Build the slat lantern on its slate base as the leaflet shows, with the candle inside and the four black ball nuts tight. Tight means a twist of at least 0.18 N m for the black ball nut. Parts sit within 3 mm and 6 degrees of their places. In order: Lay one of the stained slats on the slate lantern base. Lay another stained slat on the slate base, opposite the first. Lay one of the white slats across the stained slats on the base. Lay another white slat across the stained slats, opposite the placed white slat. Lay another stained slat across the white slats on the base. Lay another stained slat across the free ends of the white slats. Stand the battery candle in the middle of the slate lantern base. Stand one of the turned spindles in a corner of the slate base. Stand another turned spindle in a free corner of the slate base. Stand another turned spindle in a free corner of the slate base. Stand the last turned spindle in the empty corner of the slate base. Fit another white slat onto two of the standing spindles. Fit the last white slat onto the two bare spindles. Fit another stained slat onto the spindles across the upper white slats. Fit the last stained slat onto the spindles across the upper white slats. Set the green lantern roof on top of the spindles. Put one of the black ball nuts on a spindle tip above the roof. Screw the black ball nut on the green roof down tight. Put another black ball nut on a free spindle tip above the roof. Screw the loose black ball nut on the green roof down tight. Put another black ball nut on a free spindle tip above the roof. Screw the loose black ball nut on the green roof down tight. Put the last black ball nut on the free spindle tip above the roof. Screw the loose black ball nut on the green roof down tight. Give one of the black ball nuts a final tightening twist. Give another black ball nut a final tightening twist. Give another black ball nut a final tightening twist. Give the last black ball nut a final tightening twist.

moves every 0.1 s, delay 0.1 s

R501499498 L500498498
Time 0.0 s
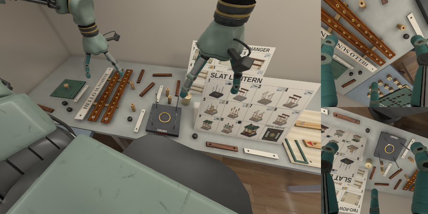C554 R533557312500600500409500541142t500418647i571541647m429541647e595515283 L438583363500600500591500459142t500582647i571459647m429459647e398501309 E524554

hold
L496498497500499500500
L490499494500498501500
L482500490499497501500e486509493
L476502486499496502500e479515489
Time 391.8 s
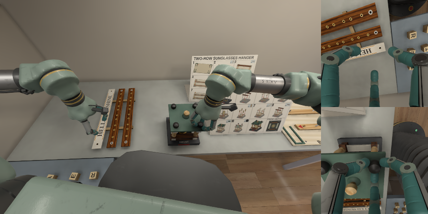C551 R546612315500600500450500414024t500479647i517510647m482510648e613550294 L432607312500600500532500405062t500539647i534481647m466481646e369535283 E508550

Rt500514495i487492493m515491492
Rt500521491i479488487m523487486
R501499499500503500500t500516493i483490490m518489490
R500499498500508500500
R500499498500513500500
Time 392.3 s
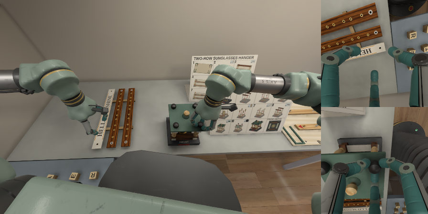C551 R546612315500600500447500415021t500482646i516509646m484511647e613550294 L432607312500600500532500405062t500539647i534481647m466481646e369535283 E508550

R500499498500515500500
R501499498500516500500t500516492i482490489m518487489
R501499498500516500500t500518491i479490487m519484487
R501499498500515500500t500519490i476490485m521482485
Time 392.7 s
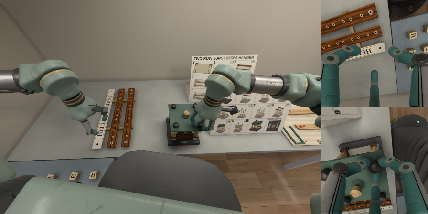C551 R546612315500600500432500426020t500482646i517507646m485512646e613552294 L432607312500600500532500405062t500539647i534481647m466481646e369535283 E508550

R501498498500514500500t500520489i475490485m521481484
R501498498500514500500i475491485m520480484
R501498498500514500500i474492485m519479484
R501498498500513500500
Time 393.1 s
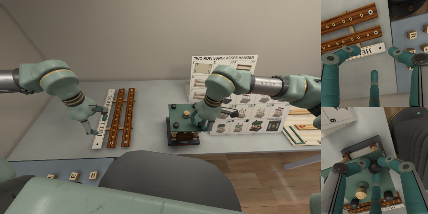C551 R546612315500600500421500439020t500482646i517505646m487513646e613553294 L432607312500600500532500405062t500539647i534481647m466481646e369535283 E508550

R501498498500510500500i473494485m518477485
R501499498500499500500i473495485m517476484
hold
Ri474497486m517474484
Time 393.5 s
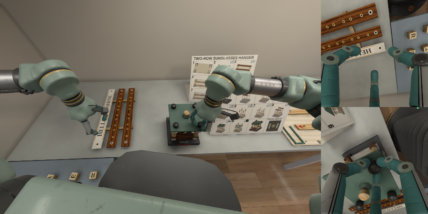C551 R546612315500600500419500441019t500482646i515505645m485513646e613553294 L432607312500600500532500405062t500539647i534481647m466481646e369535283 E508550

hold
Ri475498487m518474483
Rt500518491i479497489m516477486
R500498500t500508497i491499496m508492496
R500496500t500499500i501500500m500500501
R500484500t500498500i502501500m499501500
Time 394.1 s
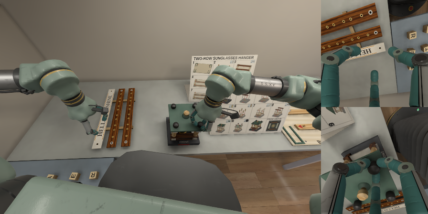C551 R546612315500600500419500441021t500482647i516505645m484514647e613553294 L432607312500600500532500405062t500539647i534481647m466481646e369535283 E508550

R498470500t500497500i502501500m497500500
R482462499501489500500t500496499i502502499m496501499
R460464498500476500500t500491500i508506501m492503500
R440474497500463500500i507507501m493501500
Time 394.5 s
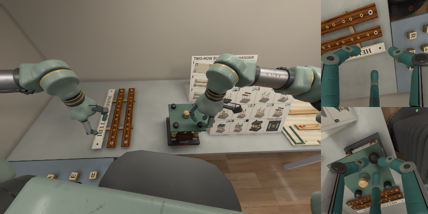C551 R543603316500600501423500436027t500478646i518507645m482515646e612548295 L432607312500600500532500405062t500539647i534481647m466481646e369535283 E508550

R431486498500458500500i506506501
R442501497500463500500t500498500i503504501m497499500
R461512498500472500500
R482513497500484501500
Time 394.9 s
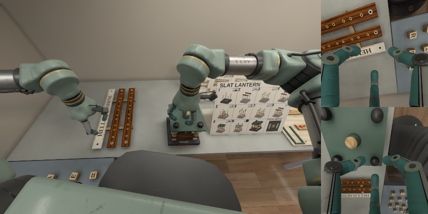C551 R522599315501600500460500408041t500471647i525513646m475515647e593541306 L432607312500600500532500405062t500539647i534481647m466481646e370535283 E508550

R494508498500492501500i501501500
hold
hold
hold
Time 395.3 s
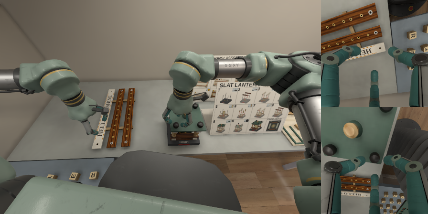C551 R518602315500600500470500405042t500471647i526514647m475515647e588543309 L432607312500600500532500405062t500539647i534481647m466481646e369535283 E508550

hold
R501499499
R502502499t500501500i499500500m501499500
R503511498t500507498i491495497m508495497
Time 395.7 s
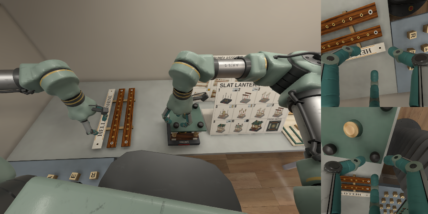C551 R519602315500600500470500405042t500471647i526514647m475515647e589543309 L432607312500600500532500405062t500539647i534481647m466481646e370535283 E508550

R503518498t500501500i499500500m501499500
R502522498t500508497i490495496m510494496
R501519499t500499501i501501501m498501501
R501514499t500504499i495497499m505497499
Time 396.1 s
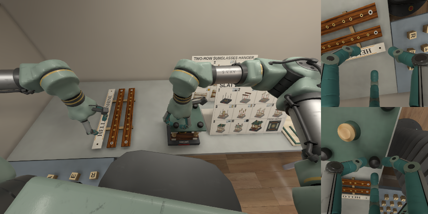C551 R519609315500600500469500405027t500477645i519511644m482511644e589548309 L432607312500600500532500405062t500539647i534481647m466481646e369535283 E508550

R500509499t500497502i504502502m496502502
hold
R501501498
Ri502501501m498501501
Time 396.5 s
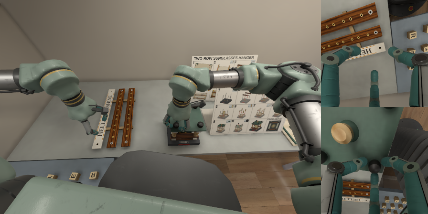C551 R519612315500600500470500405034t500475647i522513646m478513646e589550309 L432607312500600500532500405062t500539647i534481647m466481646e370535283 E508550

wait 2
Rt500505500i496498500m504498500
hold
Rt500505500i496497500m504497500
Rt500505500i496497500m504497500
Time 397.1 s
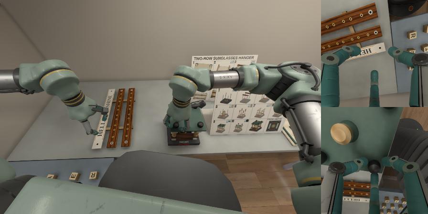C551 R519612315500600500470500405028t500479647i520511647m481511647e589550309 L432607312500600500532500405062t500539647i534481647m466481646e370535283 E508550

Rt500505500i496497500m504497500
Rt500501500i495498500m501500500
Rt500502499i499500499m502499499
Rt500508496i491495495m510494495
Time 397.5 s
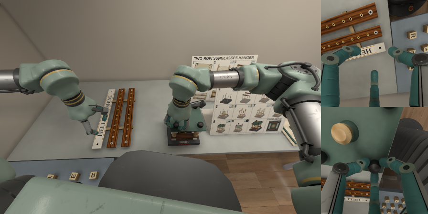C551 R519612315500600500469500405021t500482646i516509646m483510647e589550309 L432607312500600500532500405062t500539647i534481647m466481646e370535283 E508550

Rt500515493i484491491m519489490
Rt500516492i482490490m520488489
R501499499500502500500
R501499499500507500500t500515493
R501498499500512500500
R501498499500515500500
R501499498500516500500t500517492i480490488m520486487
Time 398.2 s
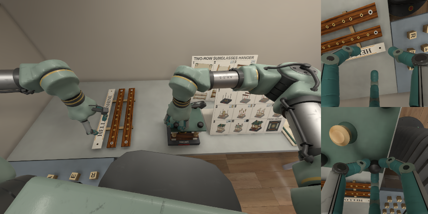C551 R519612315500600500461500408021t500482646i516508646m484511647e589551309 L432607312500600500532500405062t500539647i534481647m466481646e370535283 E508550

R501499498500514500500t500519491i477489487m522484486
R501498498500512500500t500520489i474489484m523482483
R501498498500510500500i473490484m522481484
R501498498500509500500i473491484m521481484
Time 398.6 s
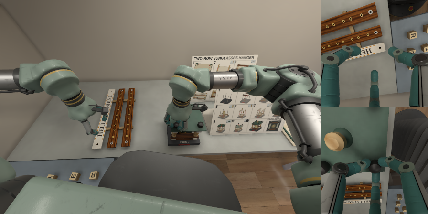C551 R519612315500600500447500415020t500482646i518506646m486512646e589552308 L432607312500600500532500405062t500539647i534481647m466481646e370535283 E508550

R502498498500507500500i472492484m520480484
R501498498500505500500
R501498498500503500500
R501498499500503500500i473494485m520478484
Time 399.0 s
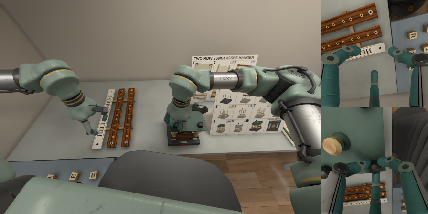C551 R519612315500600500441500420020t500483646i517505646m485513646e589553309 L432607312500600500532500405062t500539647i534481647m466481646e369535283 E508550

R501498499500503500500
R501498499500504500500i472495485m520477484
R500498499500506500500
R500498499500508500500i472496484m519475483
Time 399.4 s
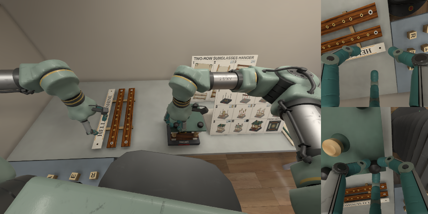C551 R519612315500600500438500422020t500483646i517505646m485513646e589553309 L432607312500600500532500405062t500539647i534481647m466481646e370535283 E508550

R500498499500507500500
R501499499500499500500i471497485m519474483
hold
Ri471498485
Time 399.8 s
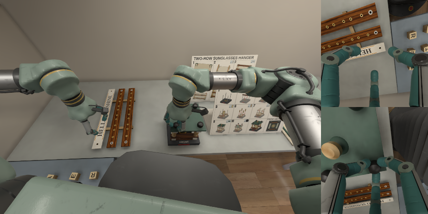C551 R519612315500600500435500424020t500483646i516505646m485513646e589553309 L432607312500600500532500405062t500539647i534481647m466481646e369535283 E508550

Ri471498485m519473483
hold
Rt500514494i479498490m514480489
R500498499t500504499i494500498m505494498
R500494499t500499500i501500500m500501500
R500483499t500498500i502501500m499501500
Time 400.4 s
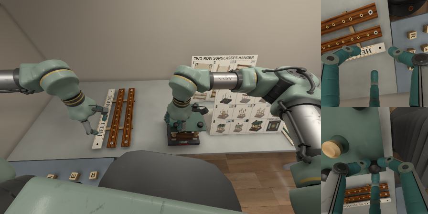C551 R519612315500600500436500423021t500482647i517506646m483512647e589553309 L432607312500600500532500405062t500539647i534481647m466481646e369535283 E508550

R503470498t500497499i502502499m498502499
R515459492501502501500t500496499i504503499m497502499
R529454485501504500500t500487500i511508500m489505499
R542453479500507500500t500482501i515511501m485506500
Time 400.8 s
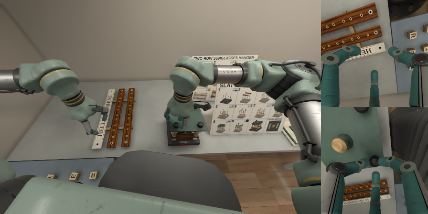C551 R521602314500600500435500424028t500478646i520508645m481514646e593545307 L432607312500600500532500405062t500539647i534481647m466481646e370535283 E508550

R550454475500508500500i512510501
R555455473499509500500
R555457472500509500500m496501500
R553459473499508500500
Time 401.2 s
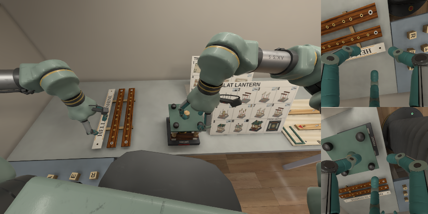C551 R538586306500600501428500430059t500462647i533518646m468520647e610536296 L432607312500600500532500405062t500539647i534481647m466481646e369535283 E508550

R548463475499507500500i501501500
R538470480499506500500
R527479485
R515488492500503499500
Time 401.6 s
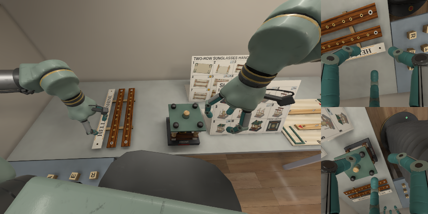C551 R554574298499600500423499437061t500461647i534519646m466520647e622530283 L432607312500600500532500405062t500539647i534481647m466481646e369535283 E508550

hold
hold
R500499499
hold
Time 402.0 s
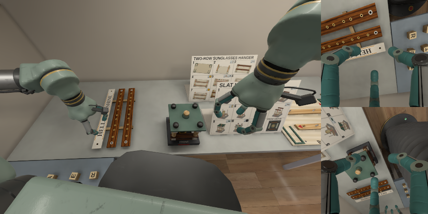C551 R556572297500600500421500438061t500461647i534519646m466520647e623529282 L432607312500600500532500405062t500539647i534481647m466481646e369535283 E508550

hold
hold
hold
hold
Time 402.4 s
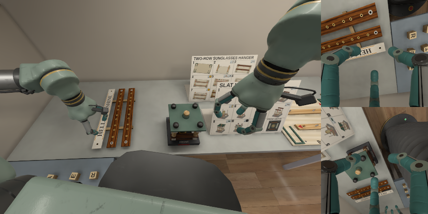C551 R556572297500600500421500438061t500461647i534519646m466520647e623529282 L432607312500600500532500405062t500539647i534481647m466481646e369535283 E508550

hold
hold
hold
hold
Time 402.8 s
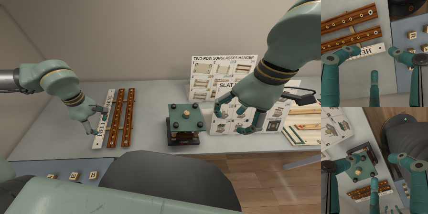C551 R556572297500600500421500438061t500461647i534519646m466520647e623529282 L432607312500600500532500405062t500539647i534481647m466481646e369535283 E508550

done
